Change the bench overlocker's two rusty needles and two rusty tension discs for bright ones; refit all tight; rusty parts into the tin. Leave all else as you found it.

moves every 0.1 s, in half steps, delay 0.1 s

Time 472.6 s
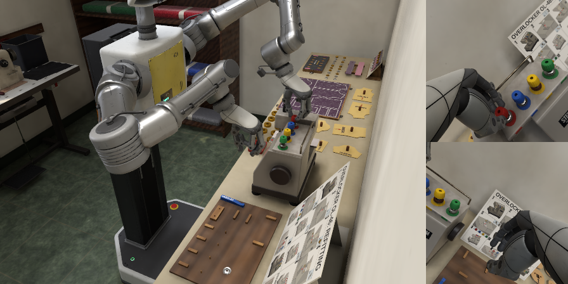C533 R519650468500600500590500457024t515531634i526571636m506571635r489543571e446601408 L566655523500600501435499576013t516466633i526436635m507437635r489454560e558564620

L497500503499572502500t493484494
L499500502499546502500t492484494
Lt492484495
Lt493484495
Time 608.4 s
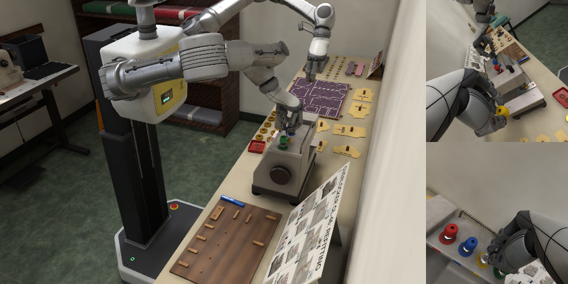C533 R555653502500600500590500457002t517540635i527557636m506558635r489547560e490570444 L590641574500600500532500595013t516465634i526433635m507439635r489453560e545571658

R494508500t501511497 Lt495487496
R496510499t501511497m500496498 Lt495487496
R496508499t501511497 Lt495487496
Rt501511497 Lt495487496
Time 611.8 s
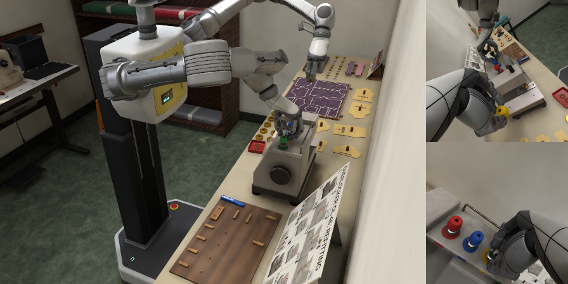C533 R555659502500600500590500457024t515531634i525571635m507571635r489543571e492573444 L590641574500600500532500595013t516465634i526433635m507439635r489453560e545571658

R498468499e493482504 Lt495487496
R496456499e488474501 Lt495487496
R496452501e487476499 Lt495487496
R496462501 Lt495487496
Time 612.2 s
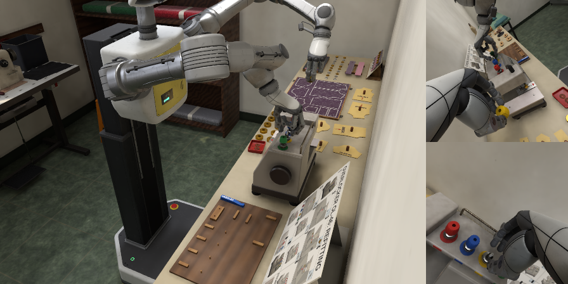C533 R555653502500600500590500457024t515531634i525571635m507571635r489543571e490568444 L590641574500600500532500595013t516465634i526433635m507439635r489453560e545571658

R498480499 Lt495487496
Lt495487496
Lt495487496
Lt495487496
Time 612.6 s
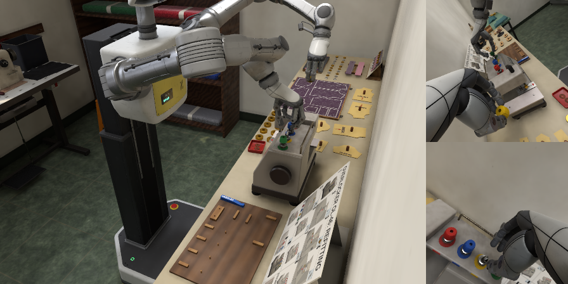C533 R555649502500600500590500457024t515531634i525571635m507571635r489543571e489567444 L590641574500600500532500595013t516465634i526433635m507439635r489453560e545571658

R486500487 Lt495487496
R470500467 Lt495487496
R452498445 Lt495487496
R436498426 Lt495487496i498508498
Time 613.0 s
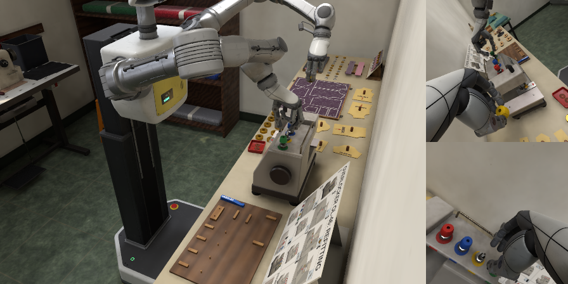C533 R551650498500600500590500457024t515531634i525571635m507571635r489543571e483566438 L590641574500600500532500595013t516465634i526433635m507439635r489453560e545571658

R430498419 L489498482t495487496
R430498419 L475498455500498500500t495487496
R430500418e406500443 L465498431500496500500t495487496
R430502418e401502448 L458498414t495487496
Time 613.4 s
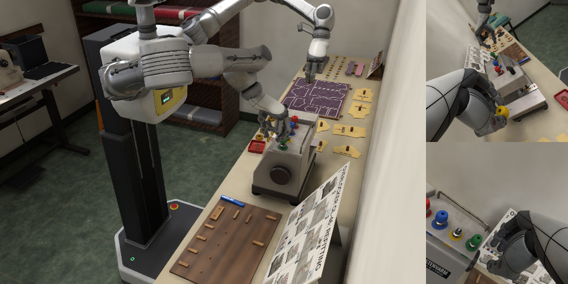C533 R537649481501600500590499457024t515531634i525571635m507571635r489543571e463566424 L587641567500600500531500595013t516465634i525433635m507439635r489453560e547570654

R430500418e394508452 L453500405500498500500t495487496
R430498418501500502500e387514456 L452498401500496500500t495485495i499509497m500506498
R430498419e382516464 L453498403499496498500t495483494i499510496m500507497
R430500419e381518472 L451498405498496499500t495481493i498511496
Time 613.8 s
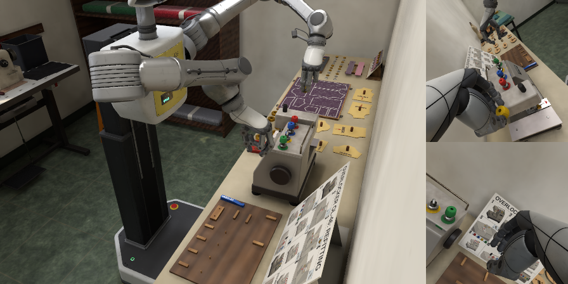C533 R522650463500600500590500457024t515531634i525571635m507571635r489543571e438569414 L578641547500600501529499596013t516465634i526433635m507439636r489453560e552565642

R436500426e387518481 L453500405498496501500t495481493
R446498438 L453500405498496501500t495481494m499507497
R464498458 L455500404t495481494
R485498483 L456500406498496499500t495481494
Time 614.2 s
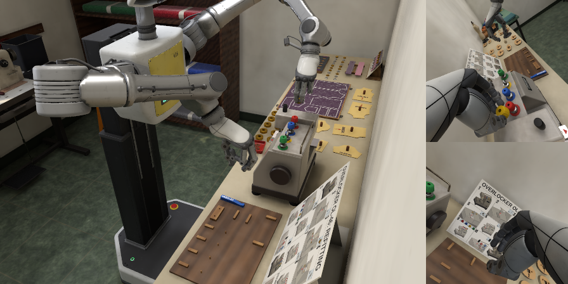C533 R509650448500600500590500457024t515531634i525571635m507571635r489543571e416572412 L568641526500600501526500597013t516465634i525434635m507439635r489453560e556561625

R498498499 L457500410t495481494m500507497
L458502414500496500500t495481494
L466510430t495481494
L478524456t495481493
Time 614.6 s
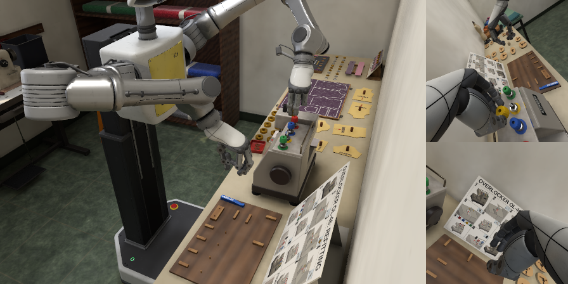C533 R509650446500600500590500457024t515531634i525571635m507571635r489543571e415572412 L559642506500600501524499597013t516465634i525434635m507439635r489453560e556558607

L489534482t495481493
L498540499t494484494i499509497m500506497
L499532504t495487496i499507498m500504498
L499516504t495487496
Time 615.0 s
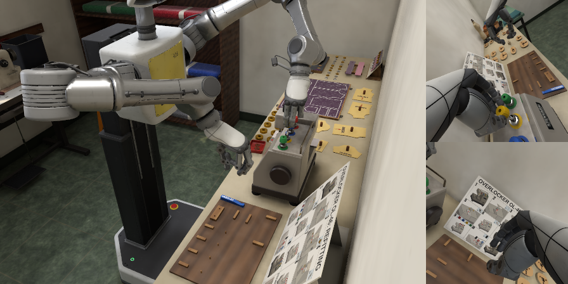C533 R509650446500600500590500457024t515531634i525571635m507571635r489543571e416572412 L557650502500600501523499597013t516466634i525434635m507439635r489453560e558562603

Lt495486496
Lt495486496
Lt495486496
Lt495487496
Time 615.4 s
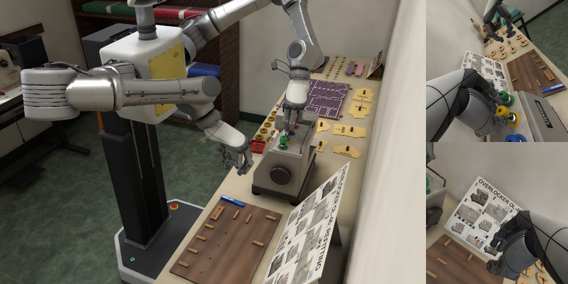C533 R508650446500600500590500457024t515531634i525571635m507571635r489543571e415572412 L556651502500600501524499597013t516466634i525433635m507439636r489453560e558562603

R501498504 Lt495487496
R502498506 L502498506t495487496
R500498508 Lt495487496
R500498506 Lt495487496
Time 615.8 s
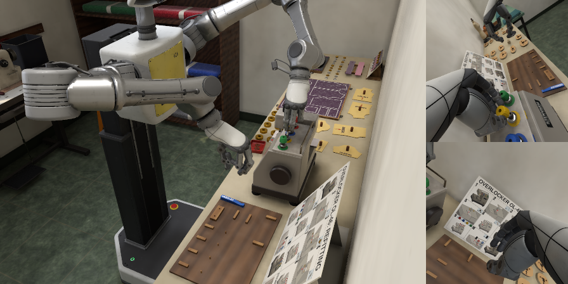C533 R509650447500600500590500457024t515531634i525571635m507571635r489543571e416572412 L557651502500600500523500597013t516466634i525433635m507439636r489453560e558562603

Lt495487496
Lt495487496
Lt495487496i499507498
L499500502t495487496
L497504503498500501500t495487496
L496508501t495487496
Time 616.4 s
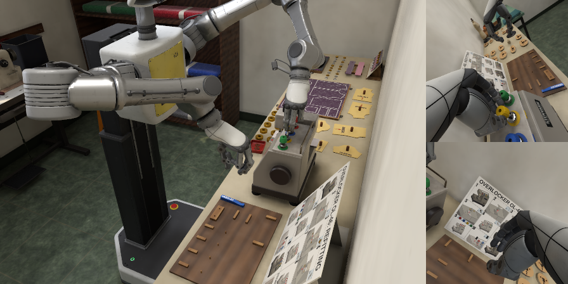C533 R509650447500600500590500457024t515531634i525571635m507571635r489543571e416572412 L557651502500600500524500597013t516466634i525433635m507439636r489453560e559563603

L497510503t495487496
L499510502t495487496
L499510502t495487496
L499508502t495487496
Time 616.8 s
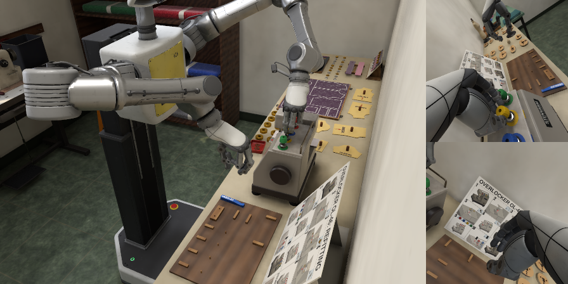C533 R509650447500600500590500457024t515531634i525571635m507571635r489543571e416572412 L557654502499600500523500597013t516466634i525433635m507439636r489453560e559564603

Lt495487496
Lt495486496
Lt495487496
Lt495487496
L497498503499528498500t495486496
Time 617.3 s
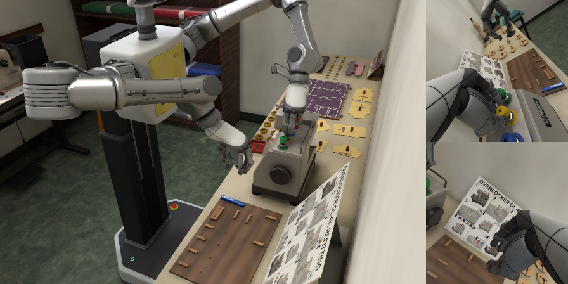C533 R509650447500600500590500457024t515531634i525571635m507571635r489543571e416572412 L556654502499600500523500597013t516466634i525433635m507439635r489453560e560565603

L493498504499572498500t495486496
L493498506500598500500t495486496
L495498505501608502500t495484495i499508497m499506498e518566435
L495498505501610502500t495483494i499509497m499508497
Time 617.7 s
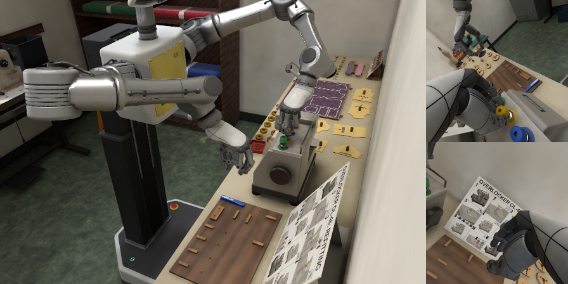C533 R509650447500600500590500457024t515531634i525571635m507571635r489543571e416572412 L556654502500600499578500563013t516465634i526433635m507438636r489453560e565579596

L495498505502608499500t495482493i498511496m499509496
L496498507501608498500t495482493
L498498507502608499500t495482493
L498498507502608499500t495482494
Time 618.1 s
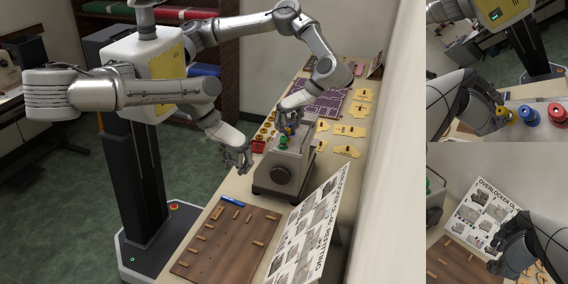C533 R509650447500600500590500457024t515531634i525571635m507571635r489543571e416572412 L555654502500600499599500487013t516465634i525433635m506439635r489453560e562586576

L500498508501608498500t495482494m500508497e462500405
L500498508501608498500t495482494e458488416
L502498508501606498500t495482494
L504498507501608498500t495481494i499510497
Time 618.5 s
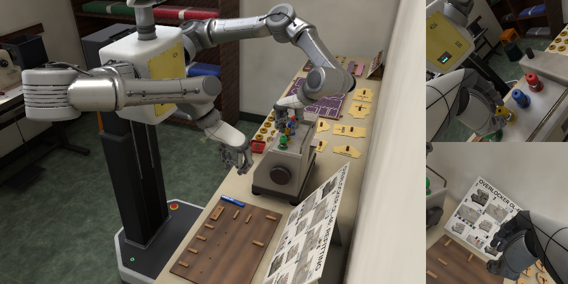C533 R509650447500600500590500457024t515531634i525571635m507571635r489543571e417572412 L555655502499600499559500419013t516465634i525433635m507439636r489453560e554584560

L504498505501608496500t495481494e457450456
L504498505501608496500t495481494
L505498505499608498500t494481493e470444489
L505498503499608498500t494481493
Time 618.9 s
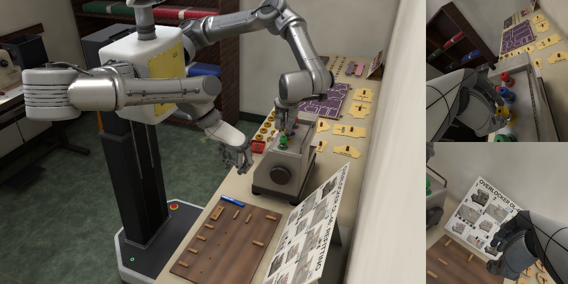C533 R509650447500600500590500457024t515531634i525571635m507571635r489543571e417572412 L555655502499600500482500402013t516465634i526434635m507439636r489453560e547572555

L505498503499608498500t494481493
L504498501498608499500t494481493
L504498501498608499500t494480493m500507497
L504498499498608499500t494480493i499508497
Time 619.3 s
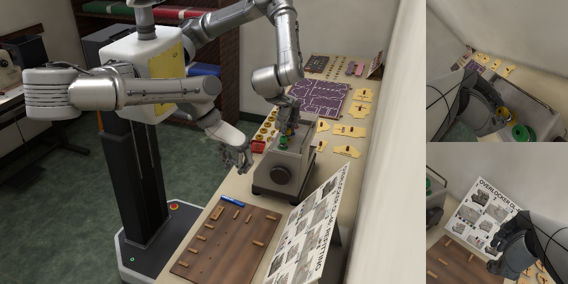C533 R509650447500600500590500457024t515531634i525571635m507571635r489543571e417572412 L555655503500600501416500445013t516466634i525435635m507440636r489453560e547562562

L502498499498608501500t494479493m500506497
L499498498498610501500t494479493
L499498498498610501500t494479493
L498498499496608501500t494479493
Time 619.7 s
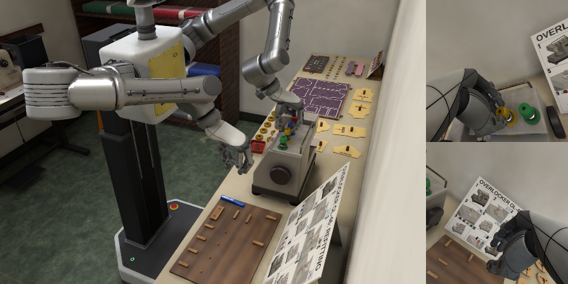C533 R509650447500600500590500457024t515531634i525571635m507571635r489543571e417572412 L556655503500600502403500523013t516467634i526435634m507440635r489453560e552559579

L496498499497608503500t494479493
L496498501497604503500t494479493e530526595
L494498502497594503500t494479493
L494498502496580501500t494480493
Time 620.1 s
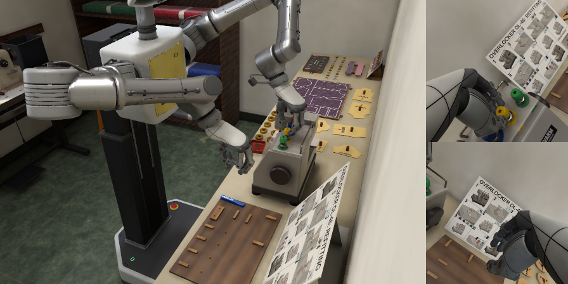C533 R509650447500600500590500457024t515531634i525571635m507571635r489543571e416572412 L556655503500600501446499584013t516466634i526434634m507439635r489453560e558563599

L494498502496548501500t494481493
L494498502498518501500t494481493
Lt494481493i498509497
Lt494481493
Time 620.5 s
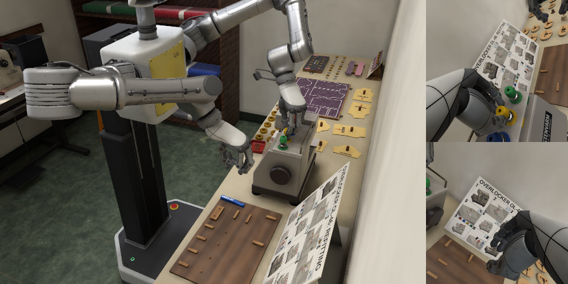C533 R509650447500600500590500457024t515531634i525571635m507571635r489543571e416572412 L556655502500600500465500594013t516465634i526434634m507439636r489453560e561567604

Lt495485496i498507498m500505498
Lt498495499i500502500m500502500
Lt500501500i501500500m500499500
Li500499500
Lt500501499m500499499
Li500499500m500499500
Lt500502500i500497500m500497500
Lt499504500i500496500m500495500
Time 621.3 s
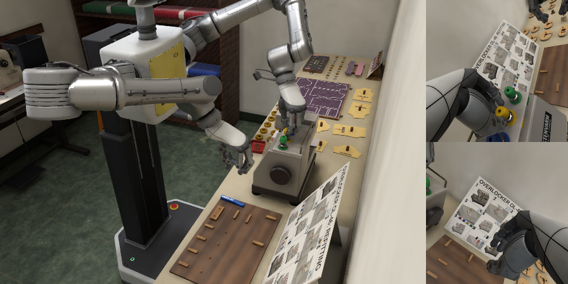C533 R509650447500600500590500457024t515531634i525571635m507571635r489543571e416572412 L556655502500600500465500594017t516468633i526432635m507437636r489453560e561567604

Lt499503500i500497500m500495500
L499498502t500501500i500500499m500496500
L499498502500494500500t500499500i500501500m500499500r500501502
L499496504500466500500m500497500r500502505e497494480
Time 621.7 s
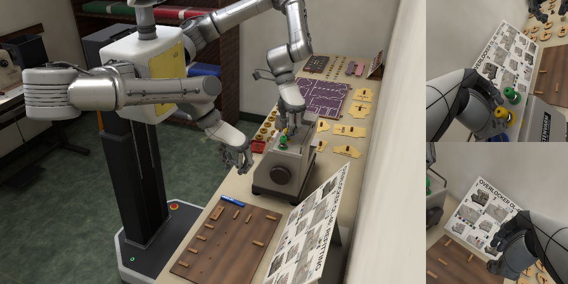C533 R509650447500600500590500457024t515531634i525571635m507571635r489543571e416572412 L556654502500600500465500593024t515471634i526430634m507432636r489453560e560567603

L499494504500434500500i500499501m500497500r500503507
L498490501500414500500r500502507
L498486501499402498500r500501506
L498488501501392498500t500500501
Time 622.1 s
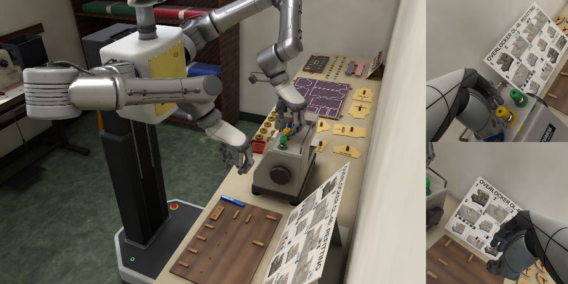C533 R509650447500600500590500457024t515531634i525571635m507571635r489543571e416572412 L556653502499600499424499565025t515470634i526429635m507429636r489456568e557561592

L499494502501390498500
L499498502502392499500
L499498504502392499500
L499498504502390499500e467514409
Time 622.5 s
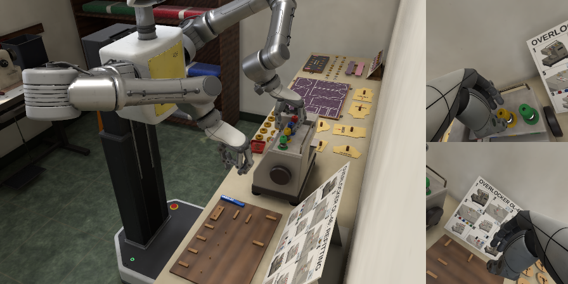C533 R509650447500600500590500457024t515531634i525571635m507571635r489543571e417572412 L556652502499600499401499490025t515470635i526429635m507429636r489456571e551562572

L499498502502390499500
L499496502502390499500
L499500504502390499500
L499500504502392499500
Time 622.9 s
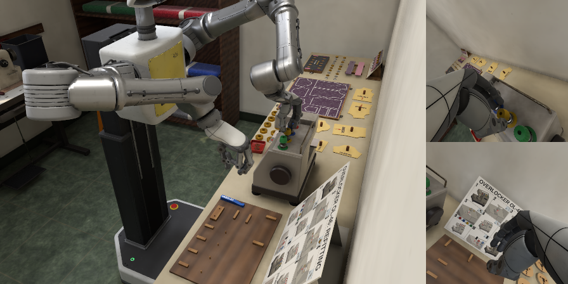C533 R509650447500600500590500457024t515531634i525571635m507571635r489543571e417572412 L556652502500600499440499420025t515470635i526429635m507429636r489456571e548568559

L499500504500392500500
L499500502500392500500
L497500503501392502500
L499498504501392502500
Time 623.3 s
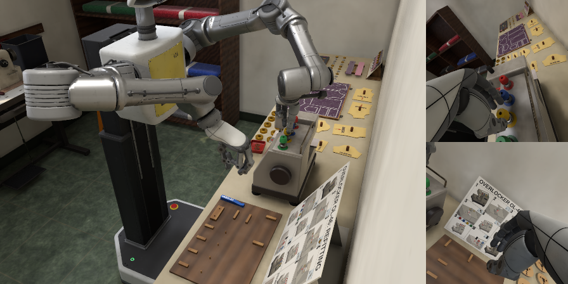C533 R509650447500600500590500457024t515531634i525571635m507571635r489543571e417572412 L556652502501600500516500401025t515470635i526429635m507429636r489456571e551579556

L500498506498392501500
L499500504498392501500
L499500504498390501500
L499498504499390502500e536508577
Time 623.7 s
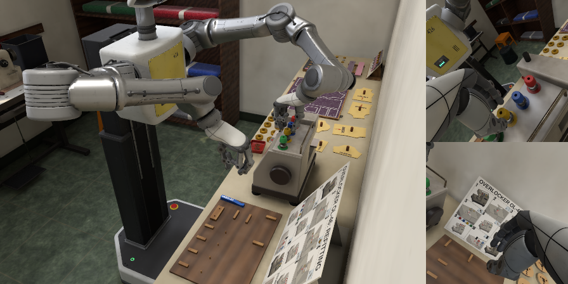C533 R509650447500600500590500457024t515531634i525571635m507571635r489543571e416572412 L556652502501600500583499444025t515470635i526429635m507429636r489456571e559585567

L499498504499392502500
L499498504498392501500
L499498504496392501500
L499500504496392501500
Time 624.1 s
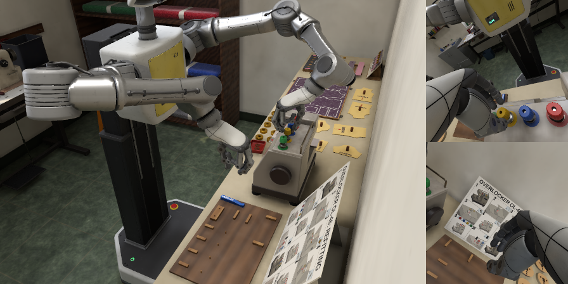C533 R509650447500600500590500457024t515531634i525571635m507571635r489543571e416572412 L556652502501600501598499522025t515470635i526429635m507429636r489456571e564583587

L499504504496390501500e502464591
L497506505498390501500
L497506505498392499500
L497504503496412499500
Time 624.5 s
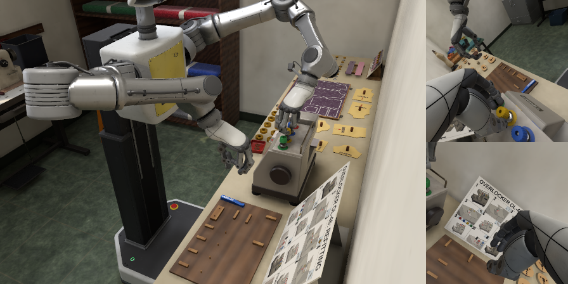C533 R509650447500600500590500457024t515531634i525571635m507571635r489543571e416572412 L556654502500600502551499586025t515470635i526429635m507429636r489456571e562571602

L497500503496454499500
hold
hold
hold
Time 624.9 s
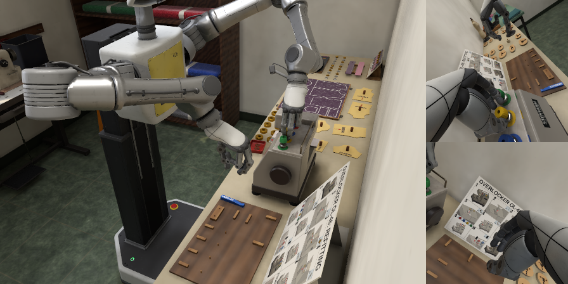C533 R509650447500600500590500457024t515531634i525571635m507571635r489543571e417572412 L556655502500600500523500597025t515470635i526429635m507429636r489456571e560565603

hold
hold
L494498502
hold
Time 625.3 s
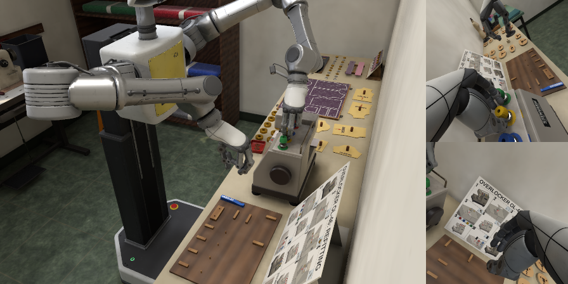C533 R509650447500600500590500457024t515531634i525571635m507571635r489543571e416572412 L555654502500600500523500597025t515470635i526429635m507429636r489456571e560565603

hold
hold
Lt501496500i499503500m500504500
Lt501494500i499505500m500506500
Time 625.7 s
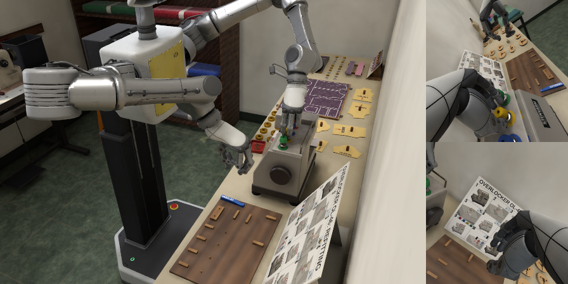C533 R509650447500600500590500457024t515531634i525571635m507571635r489543571e416572412 L555655502500600500524500597024t515469635i526429635m507429636r489456571e560565603

Lt501494500i500505500
Lt500499500i500505500m500506500
Li500505500m500503499
Lt500500499i500503500m500501499
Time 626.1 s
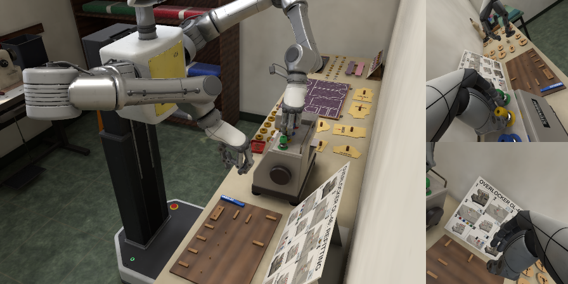C533 R509650447500600500590500457024t515531634i525571635m507571635r489543571e416572412 L555655502500600500524500597017t515468635i526435636m507435636r489456571e560565603

Lt501489497i499502499m500504498
Lt502481495i499504498m500507497r500500497
Lt502481495i499505498
Lt502483495i499506498r500500497
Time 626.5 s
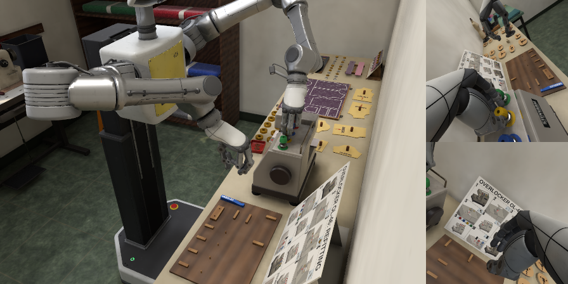C533 R509650447500600500590500457024t515531634i525571635m507571635r489543571e416572412 L555655502500600500524500597014t516465634i526435635m507435635r489456569e560565603

Lt501484495r500500497
Lt501485495r500500497
L497498503500520500500t501483495i499507498m499508497r500500497
L496498501500562500500t502481494i499508497r500499497
L499498502500596500500t502479493i499508497m499509496r500499497
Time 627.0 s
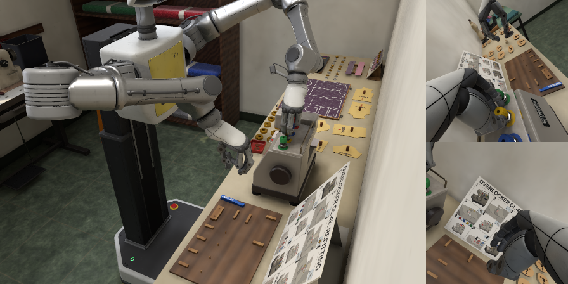C533 R509650447500600500590500457024t515531634i525571635m507571635r489543571e416572412 L555655502501600500535500594014t516465634i526436635m507435635r489456565e562571603

L499498502501608502500t502478493m500509496r500499497
L498498501500608500500t502479493i498508497
L496498499500610500500t502480493r500499498e495540400
L496498501500610500500t502480493
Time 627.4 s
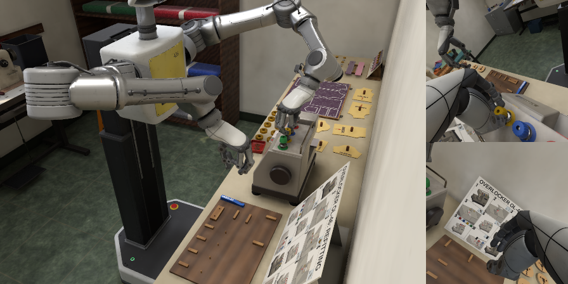C533 R509650447500600500590500457024t515531634i525571635m507571635r489543571e416572412 L556655502500600499591500541013t516464634i526436635m507435635r489455562e565584589

L496498501502610499500t502479493r500498499
L496498501502610499500t502479493
L496498501502610499500t501479493
L494498502501610498500t501479493e459492410
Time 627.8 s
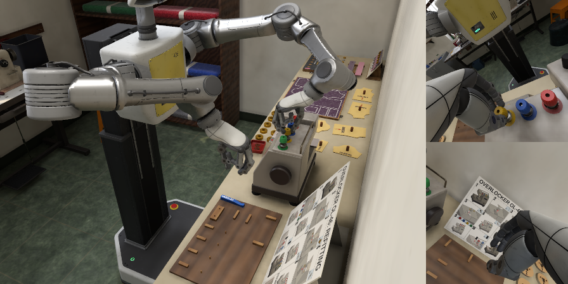C533 R509650447500600500590500457024t515531634i525571635m507571635r489543571e416572412 L556655502499600499593500462013t516465634i526436635m507435635r489453560e559587568

L494498502501608498500t501480493
L494496502501608498500t501479493e454460438
L495496504501610498500t501479493
L495496504501612498500t501480493e462448469
